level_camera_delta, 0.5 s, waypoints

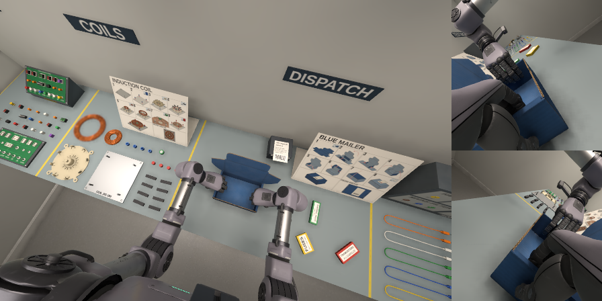R 152 888 69, -9 100 0, -98 -9 19, 3, tips 15 34 124, 21 53 125, 5 52 125, -11 50 121, -29 52 109. L -42 890 138, 17 98 -5, -95 17 26, 18, tips 15 -31 122, 22 -64 124, 5 -64 124, -12 -66 121, -32 -65 109. Base. Camera 1788, 0 93 36, 100 0 0

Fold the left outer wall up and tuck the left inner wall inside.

R499504498500500500497t504532485i499482491m500495498r500496498l499500500 L500498500499499498515t500509502i501493502m500493501r499495501l499494500 B500500500
